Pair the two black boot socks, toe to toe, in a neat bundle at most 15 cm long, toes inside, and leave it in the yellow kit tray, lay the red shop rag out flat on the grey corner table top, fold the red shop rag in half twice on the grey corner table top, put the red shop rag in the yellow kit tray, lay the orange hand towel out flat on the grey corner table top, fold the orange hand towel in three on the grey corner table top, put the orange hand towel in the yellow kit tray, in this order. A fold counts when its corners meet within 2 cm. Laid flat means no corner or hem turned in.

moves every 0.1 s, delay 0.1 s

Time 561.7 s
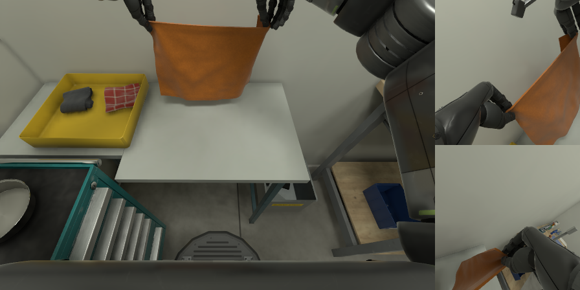C557 R535559386514598511578483560000t514540625i521553626m504552626r488547622l473549610e568532313 L457559383512595529465531412000t516463626i522449626m504449626r487453622l472451609e394516285 E500555

hold
hold
hold
hold
hold
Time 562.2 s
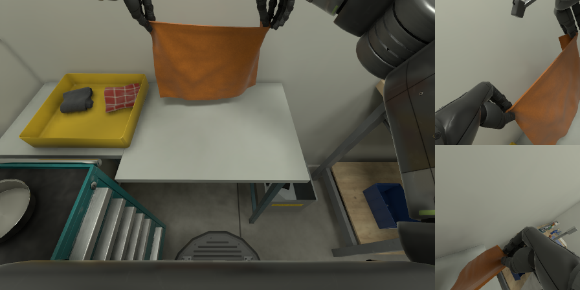C557 R535559386514598511578483560000t514540625i521553626m504552626r488547622l473549610e568532313 L457559383512595529465531412000t516463626i522449626m504449626r487453622l472451609e394516285 E500555

hold
hold
hold
hold
hold
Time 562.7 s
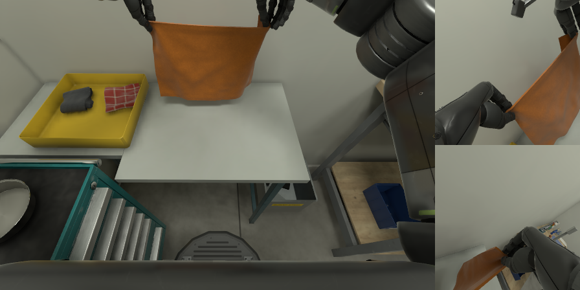C557 R535559386514598511578483560000t514540625i521553626m504552626r488547622l473549610e568532313 L457559383512595529465531412000t516463626i522449626m504449626r487453622l472451609e394516285 E500555

hold
hold
hold
hold
hold
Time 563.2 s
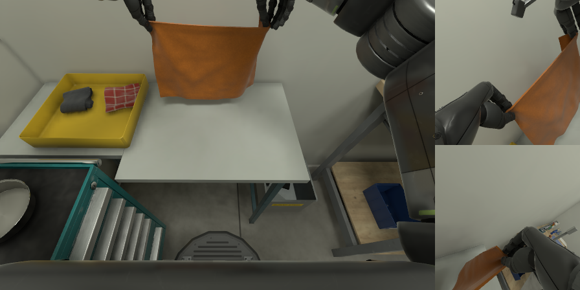C557 R535559386514598511578483560000t514540625i521553626m504552626r488547622l473549610e568532313 L457559383512595529465531412000t516463626i522449626m504449626r487453622l472451609e394516285 E500555

hold
hold
hold
hold
hold
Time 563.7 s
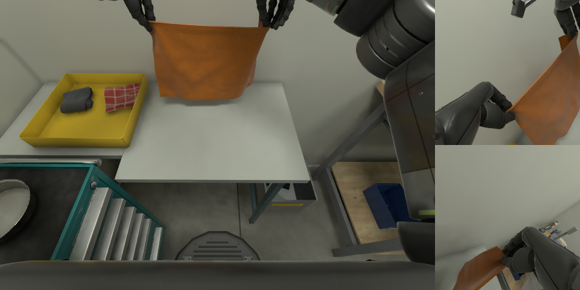C557 R535559386514598511578483560000t514540625i521553626m504552626r488547622l473549610e568532313 L457559383512595529465531412000t516463626i522449626m504449626r487453622l472451609e394516285 E500555

hold
hold
hold
hold
R501502502500501500500 L501502502501501500500
R501506506500504500500 L500506506503501499500
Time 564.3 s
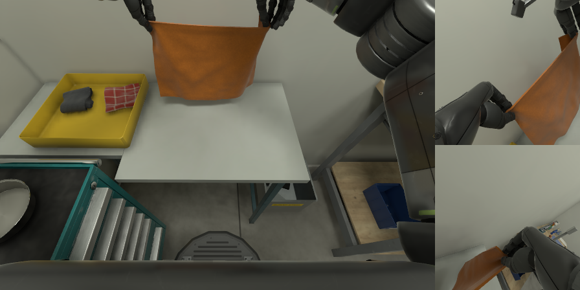C557 R535559386514598511578483560000t514540625i521553626m504552626r488547622l473549610e567532314 L457559383512595529464531412000t516463626i522449626m504449626r487453622l472451609e394516285 E500555

R499512513500507500500 L500512513505502498500
R499517517500510500500 L499516516506502497500
R499519512499511501500 L499520512506502498500
R500520503499510502500 L499520503505502498500
R501520490499509502500 L501520490
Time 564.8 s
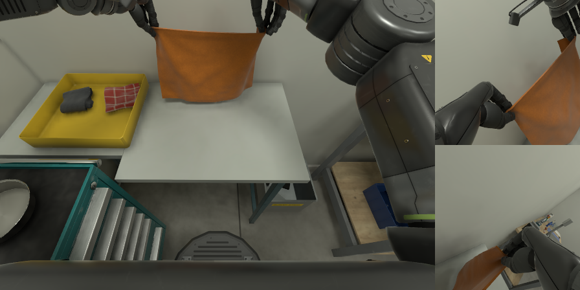C557 R535566391514599508585484550000t514540625i521553626m504552626r488547622l473549610e558535314 L456566389516592536463539416000t516463625i522449626m504449626r487453622l472451609e394521288 E500555

R502519480500507502500 L501519480
R502518473500506503500e521506501 L502518472
R502518470499505503500e523499499 L502519469
R501520468498505502500t502512496i500491497e523494496 L501521468
R501523467498504502500t502513496i500490497m501495498e521495497 L500523467
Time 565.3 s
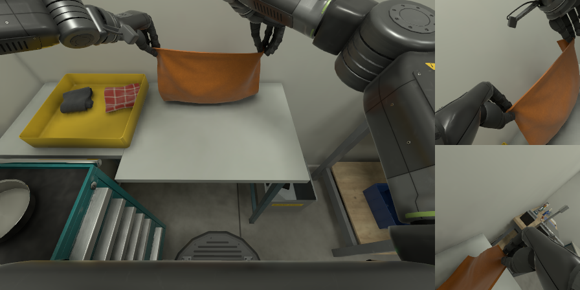C557 R535575382511599506591488540000t514540625i521553626m504552626r488547622l473549610e563539315 L456576379517591537463541417000t516463625i522449626m504449626r487453622l472451609e388526284 E500555

R501526466t502515495m501495497e521492496 L500527466
R501530464t502516494i498489496e519493496 L501530465
R501532463499501501500t502518494i498489496m500494497e516490495 L502532464
R501534463e512489495 L502533463
R501534464499500502500e507484495 L501534463
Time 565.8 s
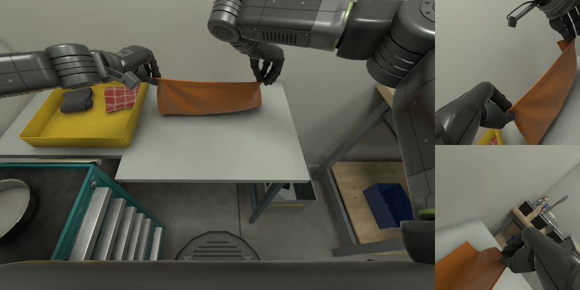C557 R535590366510599504592490537000t514540625i522552626m504551626r488547622l473549610e573535314 L457590363517591537463541417000t516463625i522449626m504449626r487453622l472451609e379537278 E500555

R501534464e501481495 L501535464
R501534463e500485496 L501535464
R501534463e500500500 L501534464
R501533464499500501500e504510502 L501533464
R501534465e505515503 L501534464
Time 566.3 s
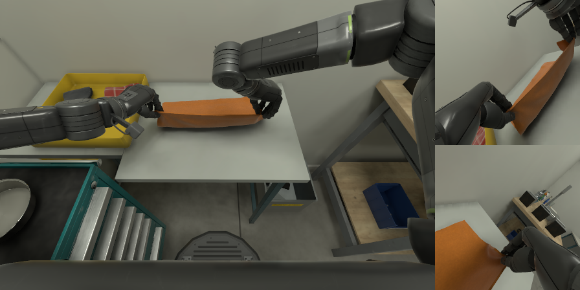C557 R535606349508600504592491538000t515540625i522552626m504551626r488547622l473549610e575530312 L457606347517591537463541417000t516463625i522449626m504449626r487453622l472451609e374549271 E500555

R502532465499500501500t501513496i498491497m500495498e503515503 L501532464
R501530466499500501500t501510497i499493498m500496498 L500530466
R501525468 L501525468
R500521471499499500500 L501521471
R501518473499498500500 L501518473
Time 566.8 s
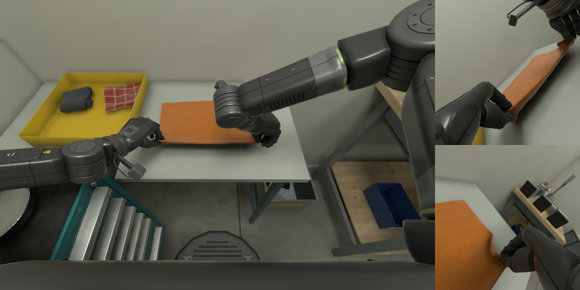C557 R535620333507600503592493538000t514539625i522552626m503551626r488547622l473549610e576537314 L457620331517591537463541417000t516463625i522449626m504449626r487453622l472451609e371558264 E500555

R501514477 L501515477
R501511482500498501500 L501511482e499502496
R501507487 L501507487e500501498
R501504493 L501503493
R501501497
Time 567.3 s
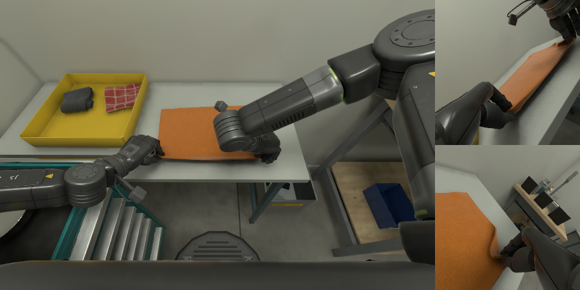C557 R535627324506600503591493541000t514539625i522552626m503551626r488547622l473549610e575542315 L457627322517591537463541417000t516463625i522449626m504449626r487453622l472451609e370561261 E500555

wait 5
R501500500 L501499500
hold
R501500500
hold
hold
R501499500500500499500t501508497i499495498m501499498r500502500l499502500
R502499501501499498500t501497499i499506501m500509500r500507500l498507501
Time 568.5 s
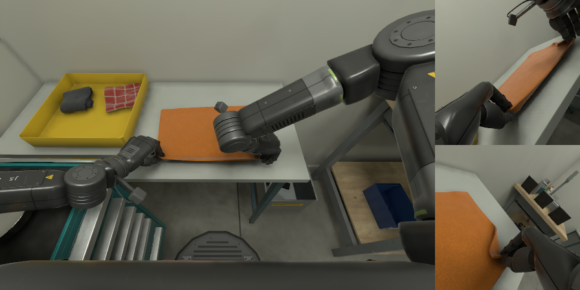C557 R535627324506600503591493541000t514539625i522552626m503551626r488547622l473549610e575542315 L457627322517591537463541417000t516463625i522449626m504449626r487453622l472451609e370561261 E500555

R503499501502499497500t501485499i499517500m500521501r499523501l498521501
R503499502502498496500t501481499i499518500m500517500r499525500l500525500
R503498502502498495500i500519498m501511499r500519500l501518499
R504498503503498494500i500511499m500507499l502509499
R505499503503498494500l501503499
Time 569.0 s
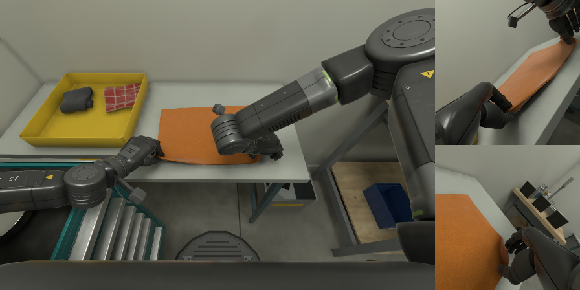C557 R536627326512599506589487543035t515520624i521571626m504570625r487573622l472575610e573542315 L457627322517591537463541417000t516463625i522449626m504449626r487453622l472451609e370561261 E500555

R504499503503498494500i500501500
R504499503503497495500m500501500
R504499502503498495500t500501500e490497501
R504499501502498496500t500501500
R502499501501499497500
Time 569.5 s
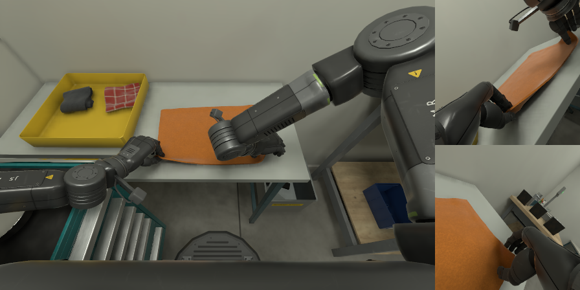C557 R538626327521597511586476545040t515519624i521574626m504574625r487574622l472577609e569541316 L457627322517591537463541417000t516463625i522449626m504449626r487453622l472451609e370562261 E500555

hold
hold
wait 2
R504500498
R508502497
R513503496
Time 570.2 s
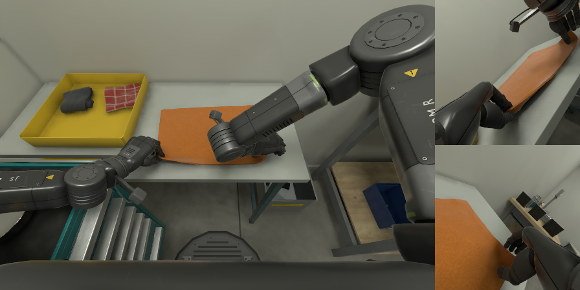C557 R539627327523597512585474545040t515519624i521574626m504574625r487574622l472577609e568541316 L457627322517591537463541417000t516463625i522449626m504449626r487453622l472451609e371562261 E500555

R516504495
R517502494
R516501493
R515500494
R515501494
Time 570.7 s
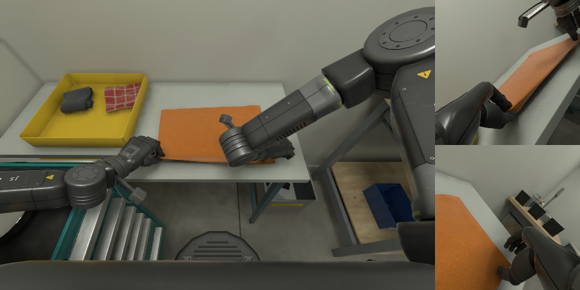C557 R546628325522597512585475545041t516519624i521574626m504574625r487574622l472577609e573541315 L457627322517591537463541417000t516463625i522449626m504449626r487453622l472451609e370562261 E500555

R515501495
R515500494
R515500494t498502500
R514498494t497503500
R512490496e507489496
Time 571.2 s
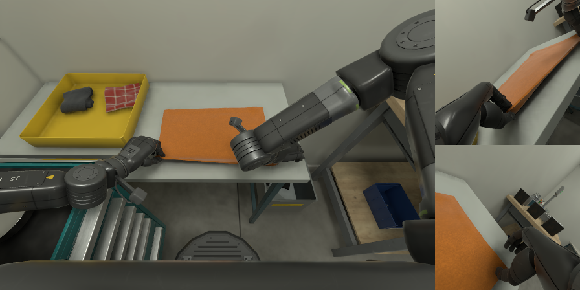C557 R552628323522597512586475545044t518516625i521574626m504574625r487574622l472577609e579541314 L457627322517591537463541417000t516462625i522449626m504449626r487453622l472451609e371562261 E500555

R509481497t496505500
R505477499t499502500
R504479498t501500500
R503487499
Rt501499500
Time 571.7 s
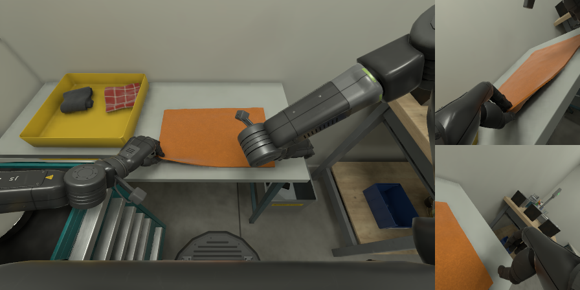C557 R555620322523597512585475545039t514520625i521574626m504574625r487574622l472577609e583534311 L457627322517591537463541417000t516462625i522449626m504449626r487453622l472451609e370561261 E500555

R501499500
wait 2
Lt500483494i498508497m500503498r500498500l500499501
Lt499495497i499498499m500495499r499490501l498493501
Lt499508499i499488501m500489500r500485501l499484501
Lt499512499i500487500m500485500r500484500l500482500
